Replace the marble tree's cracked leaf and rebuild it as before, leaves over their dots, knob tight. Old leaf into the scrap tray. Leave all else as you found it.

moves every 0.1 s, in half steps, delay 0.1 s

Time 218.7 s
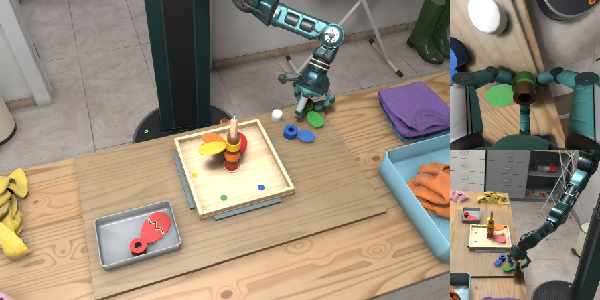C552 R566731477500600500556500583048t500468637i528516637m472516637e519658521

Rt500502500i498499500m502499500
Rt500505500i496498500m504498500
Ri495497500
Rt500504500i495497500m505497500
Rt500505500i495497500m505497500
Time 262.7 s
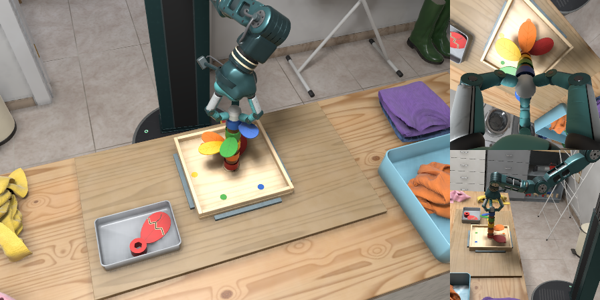C552 R507678420501600500595499533028t500478635i520512635m482511636e495628487

R502496500502574502500
R504498500502564500500
R504496500500540500500t500504498m507496496
Rt500505497i491495495m508496495
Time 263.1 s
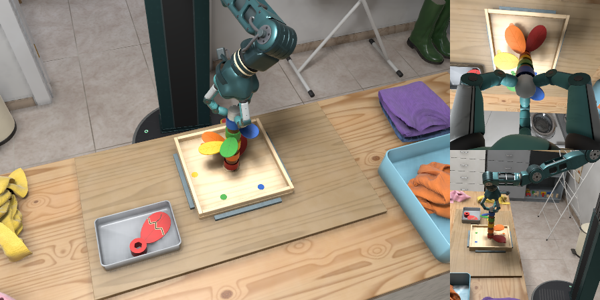C552 R507678420500600500598500481028t500478635i520512635m482511636e498612477

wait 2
R502498500t500503499i496498498m504498498
R502498500500498500500t500500501i499500500m501500500
R502498500500484500500t500499500i501500500m499500500
R502498500500466498500t500498500i501501500m499501500
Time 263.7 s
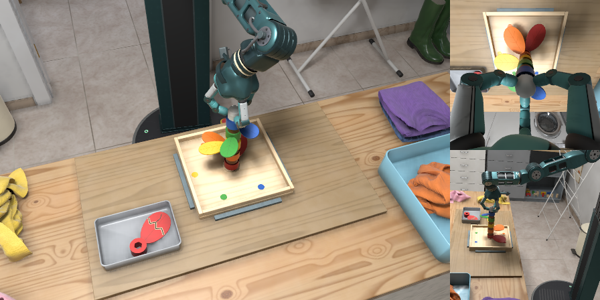C552 R507678420500600500598500479029t500477636i521512636m481511636e498609476

R502500500500440498500t500498499i501501499
R502500500500418500500
R500500502500402502500t500500499
R500500502500390500500
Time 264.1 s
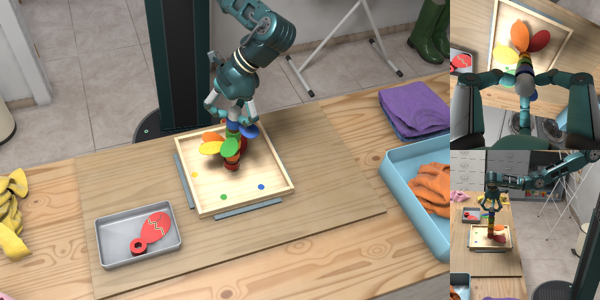C552 R507678420501600500598499521033t500475636i522513635m480512636e497623483

R498500502500384500500
R498500500500382500500
R498500500500380500500
R498500500500380500500
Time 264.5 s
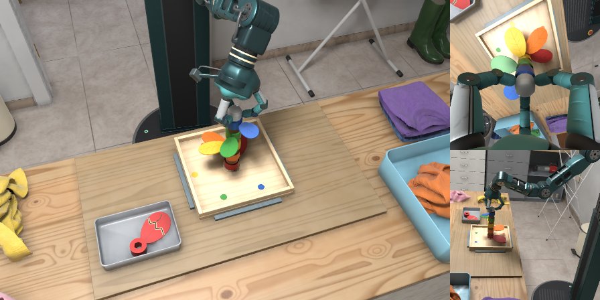C552 R507678420500600501548499588033t500475635i522513635m480512636e490637493

R498498500498408500500
R498500498498456498500
hold
R500500500500498500500m500500499
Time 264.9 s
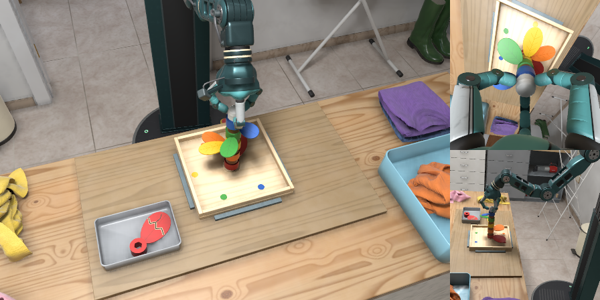C552 R507678420500600500486500599033t500475635i523513635m479512637e484642496

hold
hold
R498500502500502500500t500504501i497498501m500500501
R500500502500504500500
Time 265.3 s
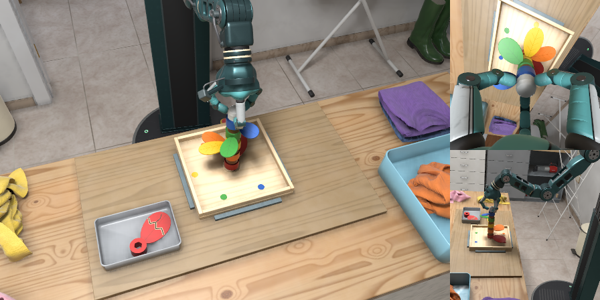C552 R507678420500600500485500599033t500475635i523513635m479512636e484642496

R500500500500516500500t500504501i497498501
R500500500502534500500t500500499i499500500m502499499
R500502502502570500500t500502498i496498497m506496496
R500502502500602500500t500503497i494496496m508495495
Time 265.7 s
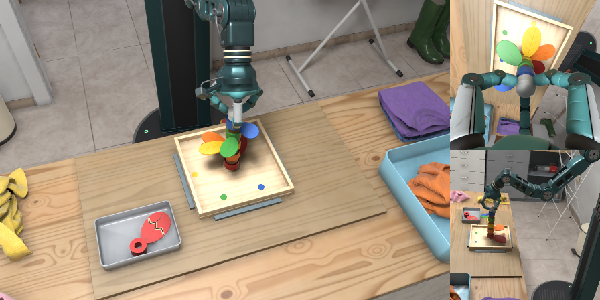C552 R507678420500600500498500600030t500478637i521512637m479512637e485641496

R502500500500616502500t500504498
R502498500500618502500t500505497i493496496
R502498500500620500500t500506497m507496496
R502498500500616500500i492495495
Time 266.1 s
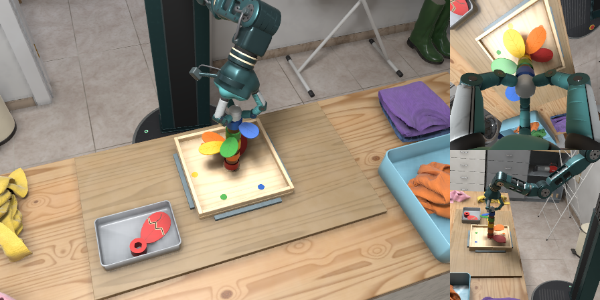C552 R507678420500600501572499570028t500478635i520511636m481511636e493634491

R502498500500598502500
R502498500500580502500
R502498498500570500500
R502498500500552498500
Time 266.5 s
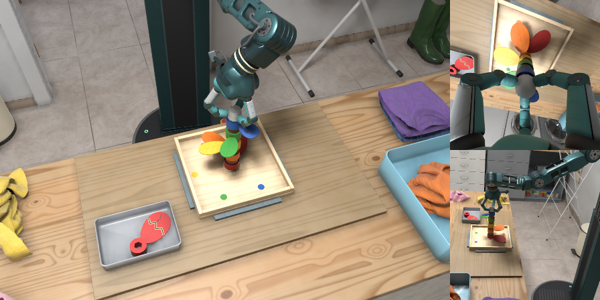C552 R507678420499600500600501502028t500478635i520511635m481511636e497619481

R502498500500526498500
hold
hold
Rt500504498i494496497m506496497
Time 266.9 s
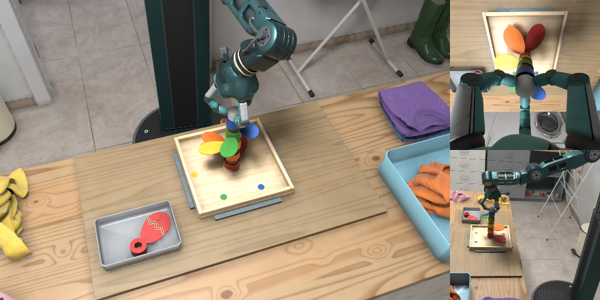C552 R507678420500600500598500478028t500478635i519511635m481511636e498609476

R502498500500496500500t500501499i498499499m502499499
R502498500500484500500t500499500i501500500m499500500
R502498500500466500500t500499500m499501500
R502498500500440500500t500499500i501501500m498501500
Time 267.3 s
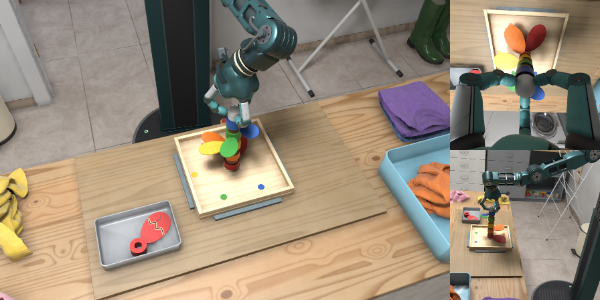C552 R507678420500600500599500486030t500476636i521512636m480511636e498612477

R500500500500416500500
R500500502500402500500t500500499
R498500502500390500500i500500499
R498500500500382500500
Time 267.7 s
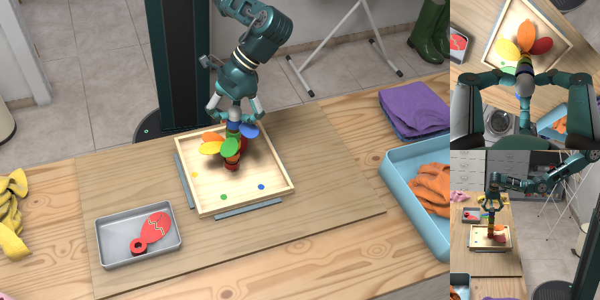C552 R507678420500600500587499549033t500475636i522513636m479512636e496628486

R498500500500382500500
R500500500500380500500
R498500500500380500500
R498500500498408500500
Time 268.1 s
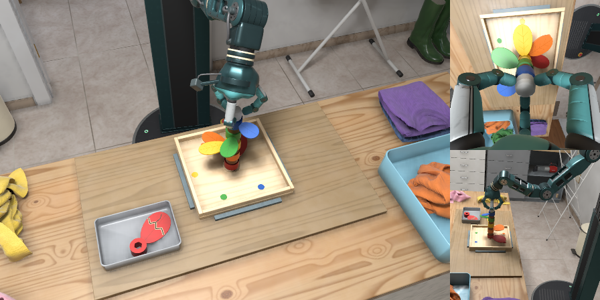C552 R507678420500600501516499599033t500475635i522513636m479512636e488639495

R498500498498456500500
hold
hold
R500500502
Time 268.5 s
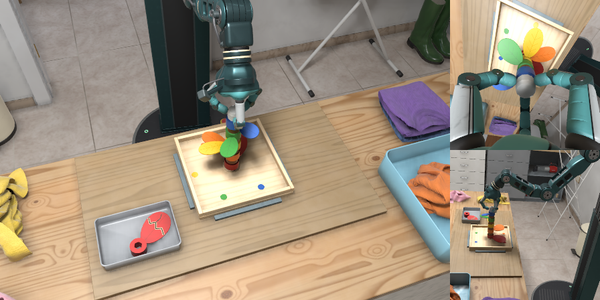C552 R507678420500600500486500599033t500475635i522513636m478513636e484642496

hold
hold
Rt500504501i497498501m504498500
R500500500500502500500
R500500500500516500500t500499501i497498501m499500500
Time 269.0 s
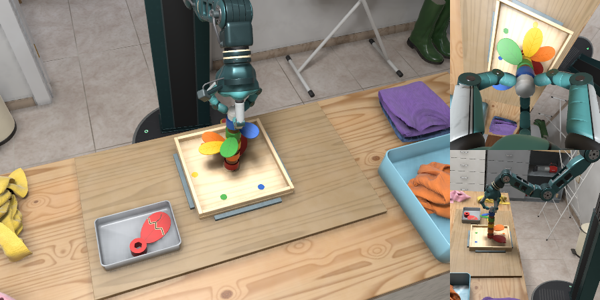C552 R507678420500600500486500599032t500476635i521512636m479512636e484642497

R500500500500534500500t500500499i498499498m502499498
R500500500500568500500t500504497i495497496m506496496
R502500500500602500500t500507496i492495494m510494494
R502500498500618500500
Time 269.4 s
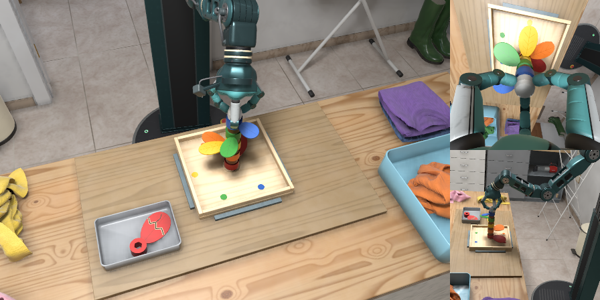C552 R507678420500600501514499599030t500477636i519511636m479512636e487641496

R502498498500620500500
R500498498500620500500m508495496
R500498498500616502500
R500498498500598502500
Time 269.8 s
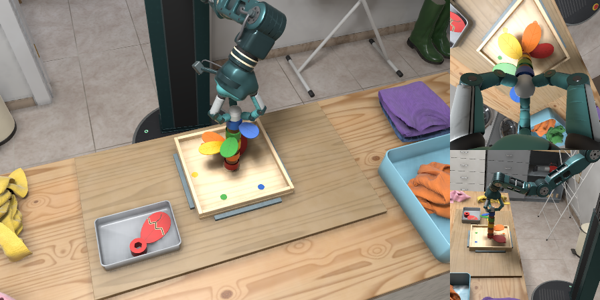C552 R507678420501600500586499552028t500478635i519511635m480511635e494631488

R500498498500580500500
R500498498502570500500
R500498500502552500500
R500498500500526498500
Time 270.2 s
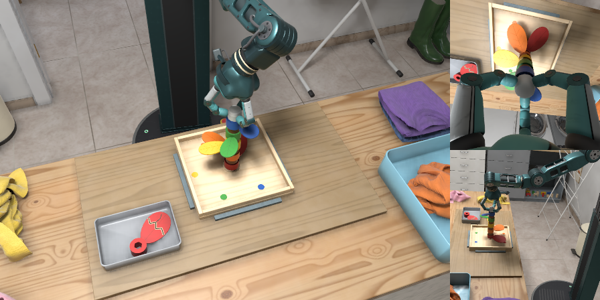C552 R507678420499600500600501490028t500477635i519511635m481511635e498614478

hold
hold
Rt500505498i495497497m506496497
R500498500502496500500t500502499i498499499m502499499
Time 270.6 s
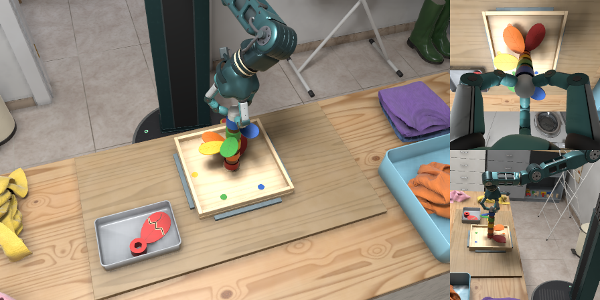C552 R507678420500600499598500479028t500477635i519511635m481511636e498610476

R500498500502484500500t500499500i501500500m499500500
R500498500500468500500t500499500
R500500500500440500500t500498500i501501500m499501500
R500500500500418500500
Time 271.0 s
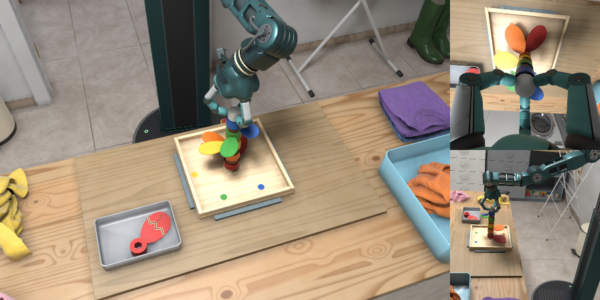C552 R507678420500600500600500491031t500476636i521512636m480512636e498615479

R500500502500402500500i500500499
R498500502500390500500t500500499
R498500502500382500500
R498500500500382500500
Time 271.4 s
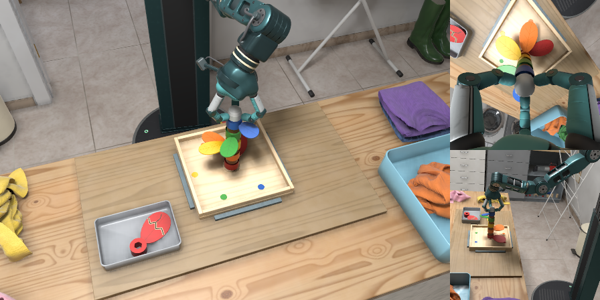C552 R507678420500600501581499558033t500475636i521512636m479512636e494632489

R498500500500382500500
R498500500500380500500
R500500498498406500500
R498500498498456498500
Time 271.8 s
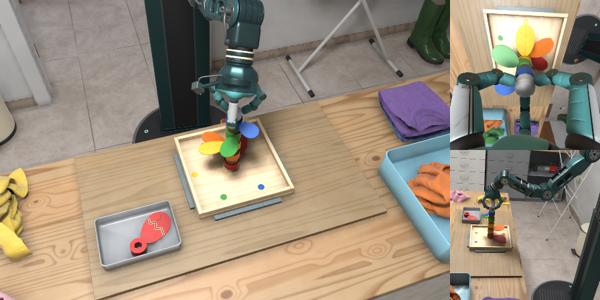C552 R507678420500600501505499600033t500475635i522512635m479512636e486641496

R498500500500490498500
hold
hold
Rt500504501i501501501m499500500
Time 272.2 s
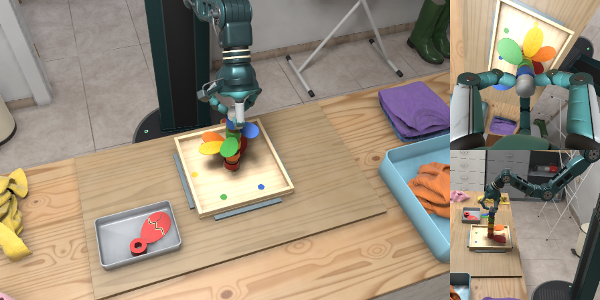C552 R507678420500600500486500599033t500475635i522512635m478512636e484642497

R500500500500504500500
R500500500500516500500t500504501
R502500502500534500500t500500499i498499499m502499499
R500500502502568500500t500502498i495497498m505497498
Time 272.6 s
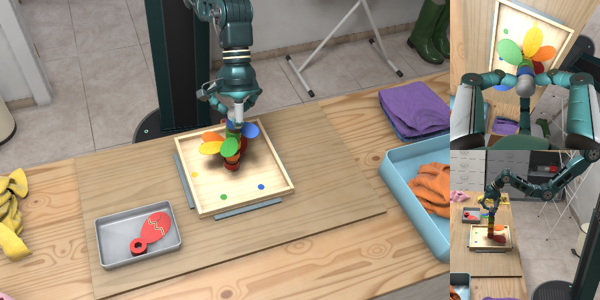C552 R507678420500600500491500600032t500478637i522513636m478513636e485642497

R500500502502600502500t500503497i493496496m507496496
R502500500500616502500t500503498i496497498m505497498
R502500500498620502500i496498498m505497498
R500498500500620500500t500504498i495497498m506497498
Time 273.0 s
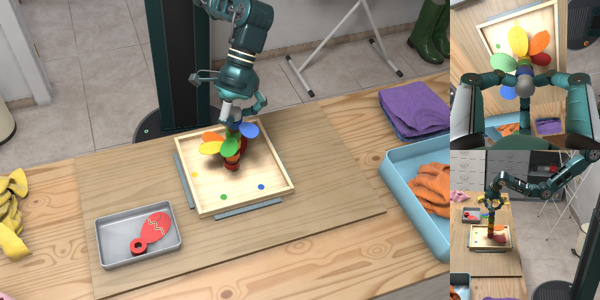C552 R507678420500600501555499584029t500477636i520511635m480511635e491637493

R500498498500616500500t500505498i494497497m506496497
R500498498500598502500t500506497i494496496m507495496
R500498500500578502500
R500498498500568500500i494496496
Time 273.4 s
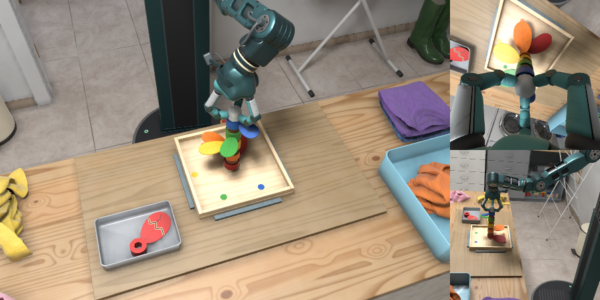C552 R507678420500600500599500516028t500478636i520511635m481511635e497622483

R500498500500552500500i494496496
R500498500500526500500i494496496
R500498500500508500500
hold
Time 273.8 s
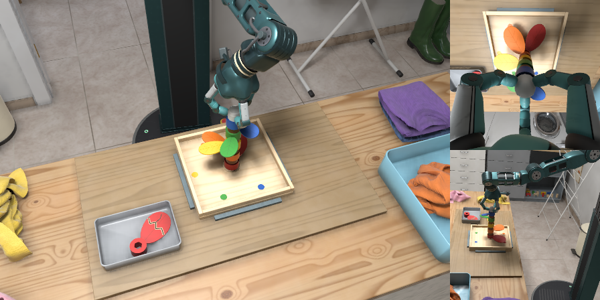C552 R507678420500600500598500479028t500478636i520511635m481511635e498609476

hold
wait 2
R500496500
hold
Ri494495496m506495496
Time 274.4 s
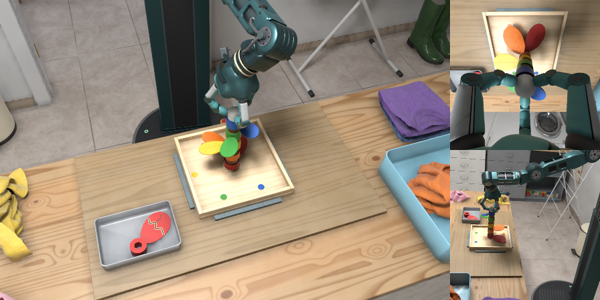C552 R507678420500600500598500479028t500478636i520511635m481511635e498609476

Ri494495496m506495496
Ri494495496m506495496
Rt500504497i495496497m505496497
Rt500502499i498498499m502498499
R502496500500498500500t500499500i501500500m499500500
R502496500500486500500t500499500
R500498500500470500500t500499499i501501499m499501499
R500500500500442500500
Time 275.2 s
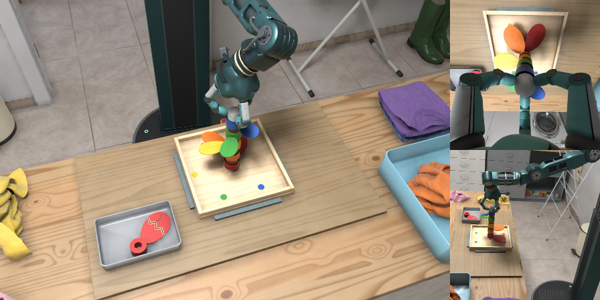C552 R507678420500600500599500483031t500476637i521512636m480512636e498611477

R500500500502418500500m499501500
R500500502502404500500
R500500502500392500500
R498500502498384500500
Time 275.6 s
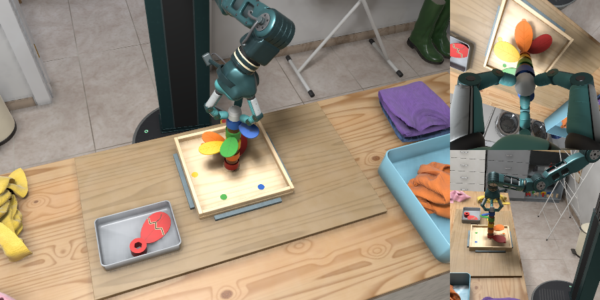C552 R507678420500600501593499538033t500475636i522513635m479512635e496626486

R498500502500380500500
R498500500500380500500
R498500500500380500500
R498500500498404500500
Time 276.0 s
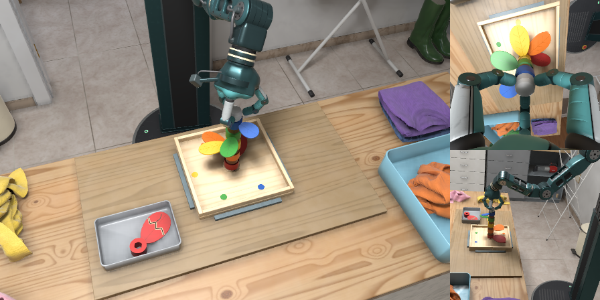C552 R507678420500600501529499596033t500475636i522513635m479512635e489639495

R500500498498450498500
hold
R500500500m501500500
hold
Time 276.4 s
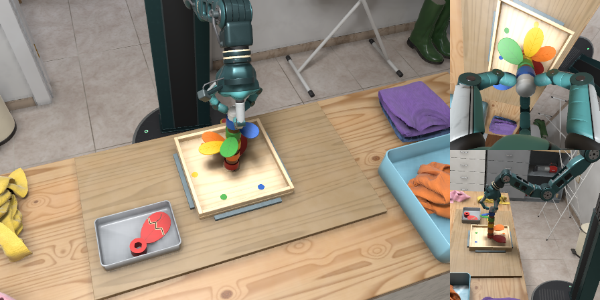C552 R507678420500600500485500599033t500475636i522513635m478512635e484642497

hold
hold
R500502500
hold
Ri499499500
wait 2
Rt500504501i501501501m499500501
R500500500500502500500
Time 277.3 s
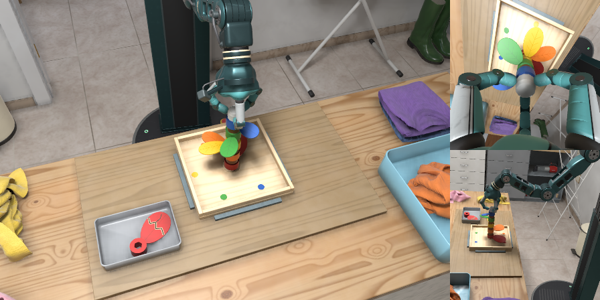C552 R507678420500600500486500599033t500476635i522512635m479512635e484642497

R500500500500516500500t500504501
R500500502500534502500t500500499i497498499m503498499
R500500502502570502500t500503497i493496497m507496497
R500500502502602500500t500505496i490494495m509495495
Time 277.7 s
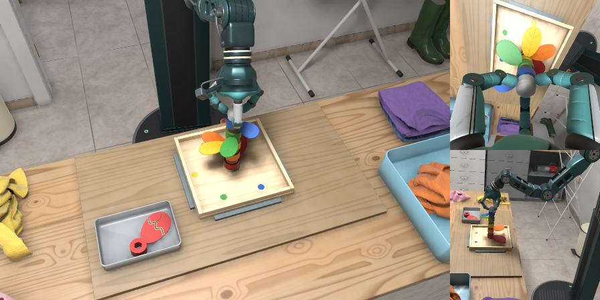C552 R507678420500600500498500600031t500478637i522513636m479512636e485641496

R500498500498616500500t500506496i493496496
R500498500498620502500t500507496i493496496m508495495
R500498498500620502500m508495496
R500498498500616500500
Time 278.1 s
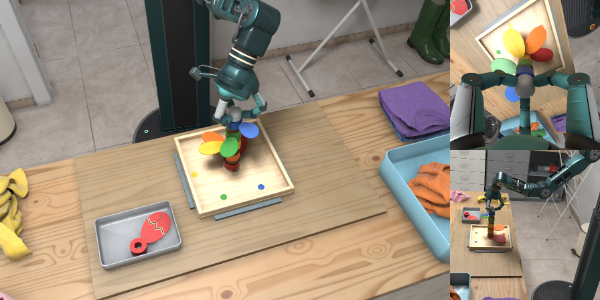C552 R507678420500600501572499569028t500478636i520511635m481511635e493634491

R500498500498596500500i493495496
R500498500500576502500
R500498498500568500500
R500498500500554500500
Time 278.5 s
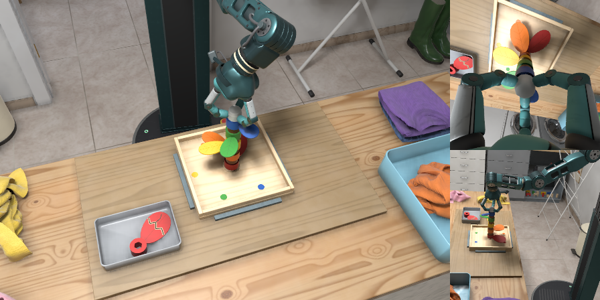C552 R507678420500600500600500503028t500478636i520511635m481511635e497619481

R500498500500528500500
Ri493495496m507494495
Ri493495496m507494495
Ri493495496m507494495
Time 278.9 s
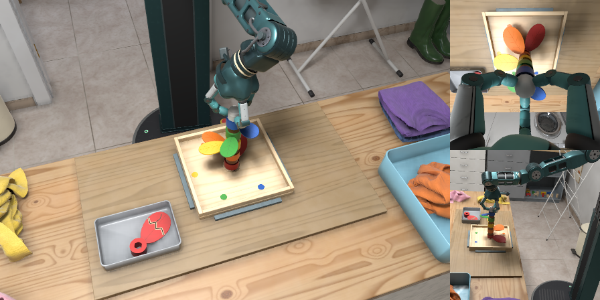C552 R507678420500600500598500479028t500478636i520511635m481511635e498609476

Ri493495496m507494495
Ri493494496m507494495
R500496500i493494496m507494496
Ri493494496m507494496
Ri493494495m507494495
Ri493494495m507493495
Ri493494495m507493495
Rt500505497i495495496m505495496
Rt500502499i498498499m502498499
R502496500500498500500t500499500i501500500m499500500
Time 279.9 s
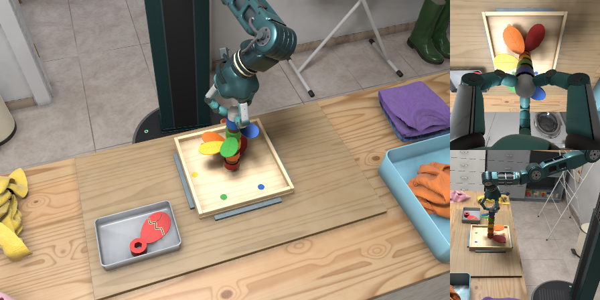C552 R507678420500600500598500479028t500478636i520511635m481511636e498609476

R502496500500486500500t500499500
R500498500500468500500t500499500i501501500m498501500
R500500500500442500500t500499499
R500500500500416500500i501500499
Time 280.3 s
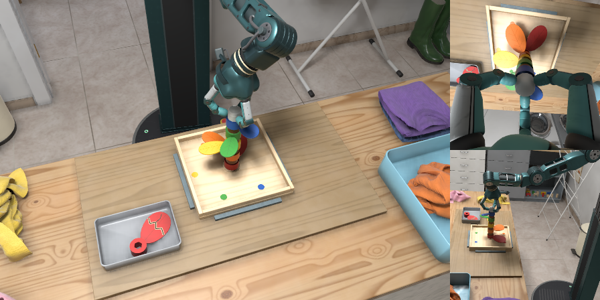C552 R507678420501600500600499496032t500476637i522513636m479512636e498614478

R500500502500398500500
R500500502500388500500
R498500502500384502500
R498500502500382500500
